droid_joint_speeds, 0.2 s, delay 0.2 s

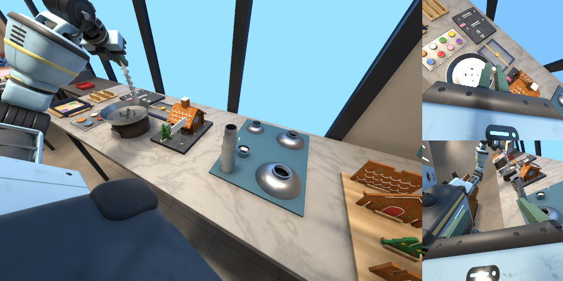R joints 90 30 -21 100 -54 85 -21, 466 -108 311, -27 94 -18, 93 22 -28, 110. L joints 63 84 14 93 -125 98 31, 446 708 321, 52 49 -69, 69 -73 0, 11. Torso joints 327. Base. Camera 205 55 437, 58 50 -64, 65 -76 0

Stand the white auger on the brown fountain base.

[0.00, 0.00, 0.00, -0.01, 0.00, 0.00, 0.00, 0.00, -0.21, -0.30, 0.49, -0.09, -0.34, 0.01, -0.38, 1.00, 0.000, 0.000, 0.000, 0.00]
